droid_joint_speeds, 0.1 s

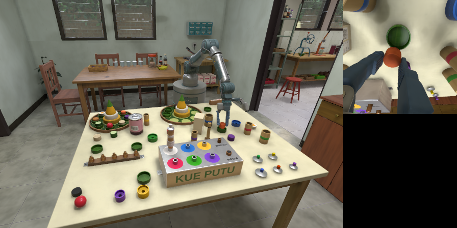R joints -17 51 82 -5 31 31, 712 202 78, 27 4 -96, 15 98 8, 39. Torso joints 269. Base. Camera 1794 -158 694, -89 -1 -45, -2 100 1

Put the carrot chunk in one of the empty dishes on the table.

[-0.10, -0.10, 0.26, -0.17, -0.13, 0.41, 0.58, 0.000, 0.000, 0.000, 0.00]
